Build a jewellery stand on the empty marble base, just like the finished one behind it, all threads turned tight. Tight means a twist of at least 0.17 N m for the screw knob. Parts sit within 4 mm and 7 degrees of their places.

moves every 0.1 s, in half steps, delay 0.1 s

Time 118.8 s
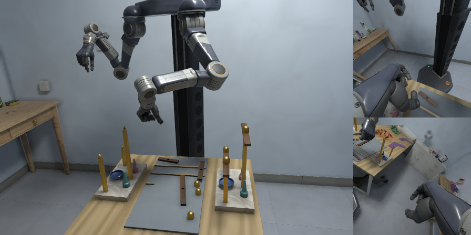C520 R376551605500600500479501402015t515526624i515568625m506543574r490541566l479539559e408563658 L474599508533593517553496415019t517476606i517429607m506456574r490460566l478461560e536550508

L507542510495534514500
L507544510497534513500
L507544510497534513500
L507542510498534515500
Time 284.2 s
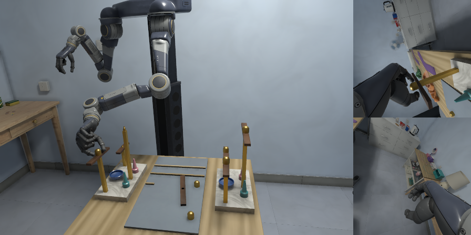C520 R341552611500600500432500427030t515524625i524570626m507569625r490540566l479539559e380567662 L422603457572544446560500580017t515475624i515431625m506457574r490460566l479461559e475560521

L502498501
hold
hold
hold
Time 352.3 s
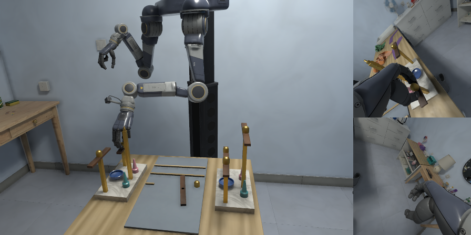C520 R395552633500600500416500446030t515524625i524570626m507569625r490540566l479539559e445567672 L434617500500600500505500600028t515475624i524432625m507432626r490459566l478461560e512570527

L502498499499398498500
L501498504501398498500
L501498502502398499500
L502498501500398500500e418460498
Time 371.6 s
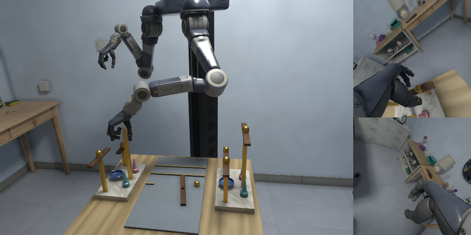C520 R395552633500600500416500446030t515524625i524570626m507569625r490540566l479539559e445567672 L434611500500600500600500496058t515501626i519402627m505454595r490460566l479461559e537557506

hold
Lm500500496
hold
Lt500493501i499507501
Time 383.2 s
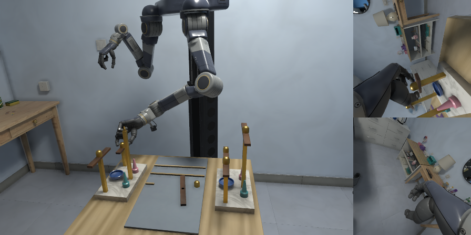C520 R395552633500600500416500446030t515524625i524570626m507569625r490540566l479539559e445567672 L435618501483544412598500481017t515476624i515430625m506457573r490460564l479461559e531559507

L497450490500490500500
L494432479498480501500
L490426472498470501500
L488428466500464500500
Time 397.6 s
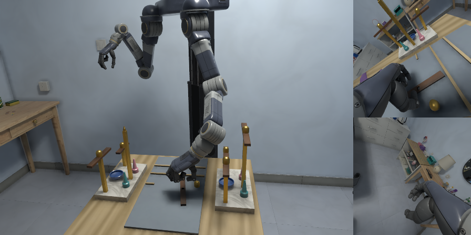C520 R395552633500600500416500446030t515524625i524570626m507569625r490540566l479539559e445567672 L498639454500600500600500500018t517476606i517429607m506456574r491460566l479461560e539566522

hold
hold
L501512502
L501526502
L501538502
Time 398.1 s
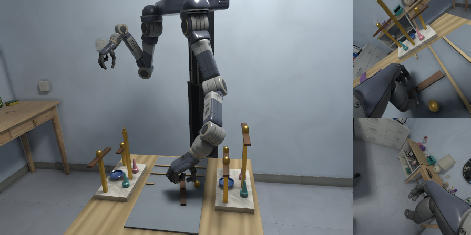C520 R395552633500600500416500446030t515524625i524570626m507569625r490540566l479539559e445567672 L498642455500600500600500500018t517476606i517429607m506456574r491460566l479461560e538566521

L502542501
L501532502
L501518502
hold
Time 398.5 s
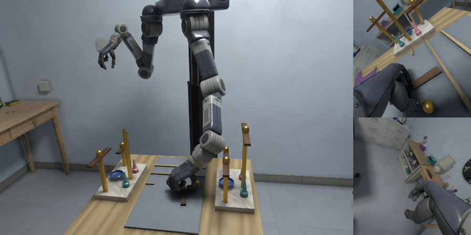C520 R395552633500600500416500446030t515524625i524570626m507569625r490540566l479539559e445567672 L498649455500600500600500500018t517476606i517429607m506456574r491460566l479461560e536565519

hold
hold
hold
L500500500t501495500i501505500
hold
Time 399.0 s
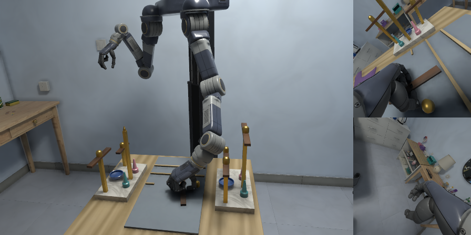C520 R395552633500600500416500446030t515524625i524570626m507569625r490540566l479539559e445567672 L498649455500600500600500500018t517476606i517430607m506456574r491460566l479461560e536565518

Li500505500
Li500504500
Lt500499500i500504500
Lt500498500i501505500
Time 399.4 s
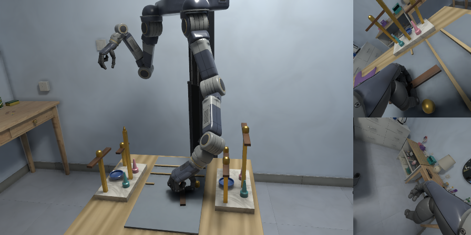C520 R395552633500600500416500446030t515524625i524570626m507569625r490540566l479539559e445567672 L498649454500600500600500500010t518471606i518437607m506456574r491460566l479461560e536565518

Lt500497500i501505500
Lt500501500i500501500
Lt500498499i500502499m500500498r499500498l500499499
Lt500497498i500502498m500500497r500500497l501500497
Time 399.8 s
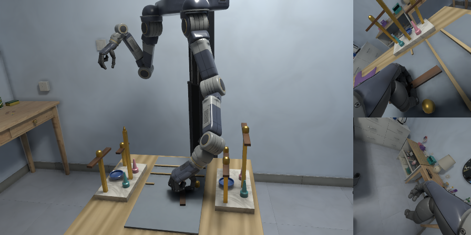C520 R395552633500600500416500446030t515524625i524570626m507569625r490540566l479539559e445567672 L498649454500600500600500500009t517471607i518439608m506456574r491460566l479461560e536565518

L502492501t501495498i501504498m500500497r500500497l501500497
L502478501m500500497r500500497l501500497
L501454502500502500500t500497499m500500497r500500497
L501428502m500500497r500500497l500500498
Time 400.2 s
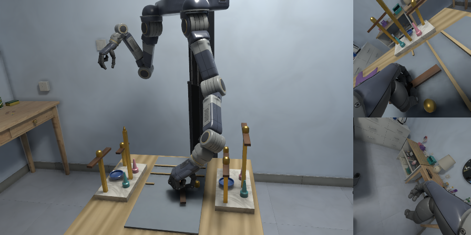C520 R395552633500600500416500446030t515524625i524570626m507569625r490540566l479539559e445567672 L498644454500600500600500499007t518469606i518438608m506456569r490460562l479461556e537566520

L499408502m500500497r500500497l500500498e521506523
L495396504500502500500e521502515
L482398509500504500500m500500497r500499498l500499499
L464404514502506499500
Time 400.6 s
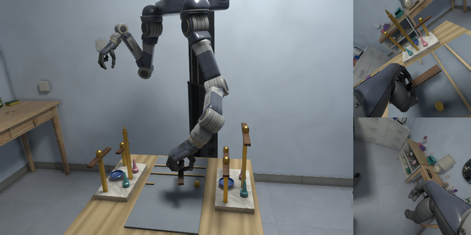C520 R395552633500600500416500446030t515524625i524570626m507569625r490540566l479539559e445567672 L496623455500600499600500498007t518469606i518438608m506456566r491460559l479460553e541567525

L446414521502506499500
L430426526500506500500m500499499r499499499l500499499
L421436530501508502500
L417440531501510502500
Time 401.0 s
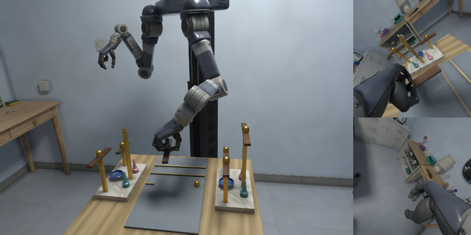C520 R395552633500600500416500446030t515524625i524570626m507569625r490540566l479539559e445567672 L484607459500600500600500494007t518469606i518438608m506456564r490459558l478459553e540567524

L417440529500508500500e487488468
L417442529500508500500
L417442529501508502500
L415442532501508502500
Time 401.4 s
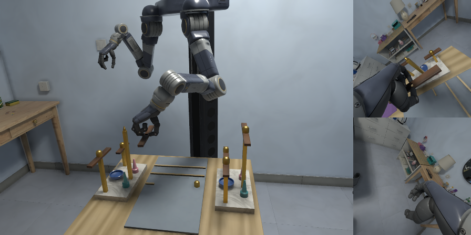C520 R395552633500600500416500446030t515524625i524570626m507569625r490540566l479539559e445567672 L465594466501600500599499487007t518469606i518438608m506455564r490459557l478459552e536565518

L417446531500508500500
L423456530500508500500
L442476522501506502500
L472506512
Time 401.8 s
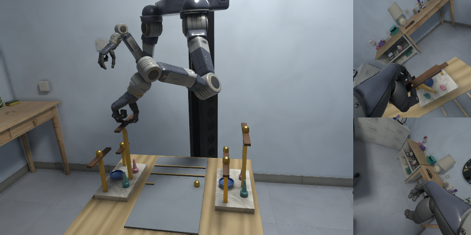C520 R394552633500600500416500446030t515524625i524570626m507569625r490540566l479539559e445567672 L446584473501600500598499480007t518469606i518438608m506455564r490459557l478459552e527560508

L493518504
hold
hold
hold
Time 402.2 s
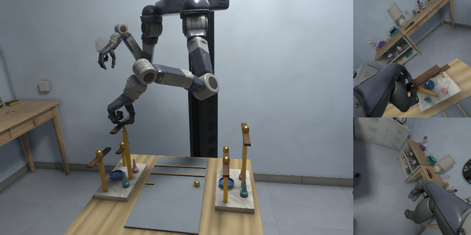C520 R395552633500600500416500446030t515524625i524570626m507569625r490540566l479539559e445567672 L444586473500600500598500480007t518469606i518438608m506455564r490459557l478459552e527560509

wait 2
L504500499
L506502498501502502500
L506502498
L504502501501500504500
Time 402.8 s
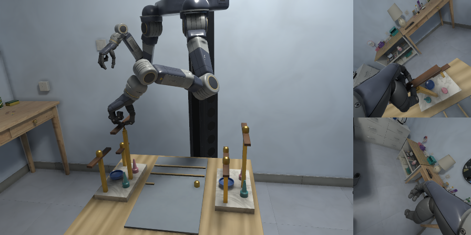C520 R395552633500600500416500446030t515524625i524570626m507569625r490540566l479539559e445567672 L445587473500600500598500480007t518469606i518438608m506455564r490459557l478459552e527561509

L504500501
hold
hold
hold
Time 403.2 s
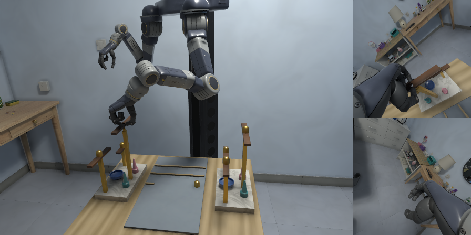C520 R395552633500600500416500446030t515524625i524570626m507569625r490540566l479539559e445567672 L445587473498600501598502480007t518469606i518438608m506455564r490459557l478459552e527561510

hold
L501504502
L501508502
L501512502
L501514502
L501514502
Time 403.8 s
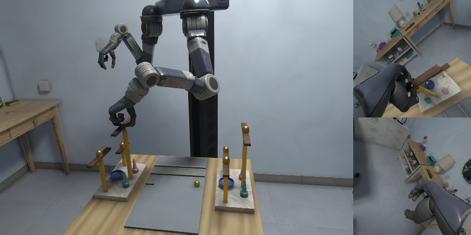C520 R395552633500600500416500446030t515524625i524570626m507569625r490540566l479539559e445567672 L445589473498600501598502480007t518469606i518438608m506455564r490459557l478459552e527562510

L502514501e504500501
L502512501
L502508501
hold
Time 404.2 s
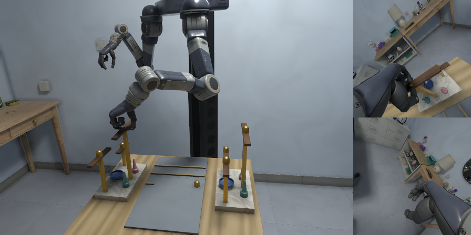C520 R395552633500600500416500446030t515524625i524570626m507569625r490540566l479539559e445567672 L445592473498600501598502480007t518469606i518438608m506455564r490459557l478459552e528562511

hold
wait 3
Lt500499500i500503499
L502500501500502500500t500500501i500501500
Lt500502500i500498500
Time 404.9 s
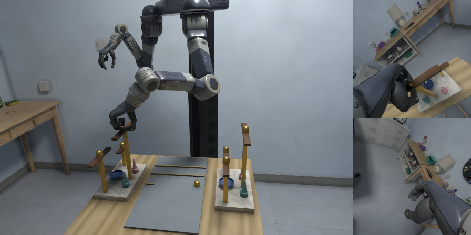C520 R395552633500600500416500446030t515524625i524570626m507569625r490540566l479539559e445567672 L445592473498600501598502479008t518469607i518438608m506455564r490459557l478459552e528562511

Lt500503500i500497500
Lt500504501i500496500
Lt499506501i499493500m500501503r500500502l500500502
Lt499505500m500501506r500502503l500500503
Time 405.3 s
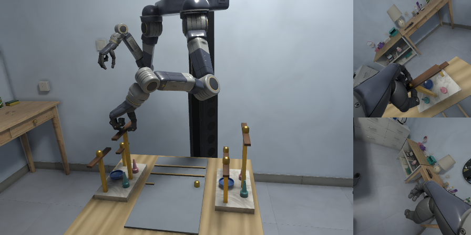C520 R395552633500600500416500446030t515524625i524570626m507569625r490540566l479539559e445567672 L445593473498600501598502479015t518474607i518433608m506456565r490459558l478459553e528562511

Lt499503499m500500506r500501506l500501503
L500492500m500500506l500500503
L500482500m500500504l500500502
L502470501m500500503r500500502l500500502
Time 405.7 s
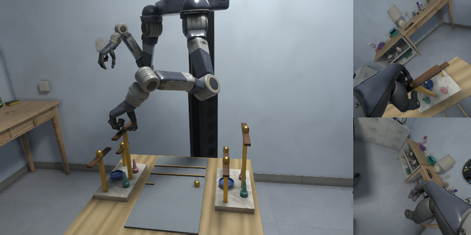C520 R395552633500600500416500446030t515524625i524570626m507569625r490540566l479539559e445567672 L445592473498600501598502479019t517477606i517429608m506456572r490460563l478459556e528562511

L502462501r500500502
L502466501r500500502
L501476502l501500501
hold
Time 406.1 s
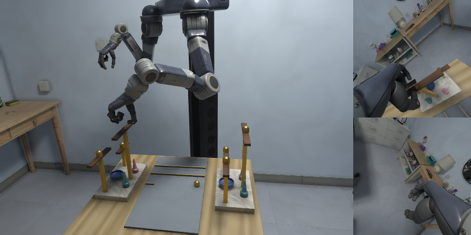C520 R395552633500600500416500446030t515524625i524570626m507569625r490540566l479539559e445567672 L445585473498600501598502479019t517477606i517429608m506456574r490460566l478460558e528560508

Ll501501501
hold
L502498501
hold
Lt501502504i499497506m500500505
Lt501511513i500486514m499495523
Lt502523517i503474516m498472544
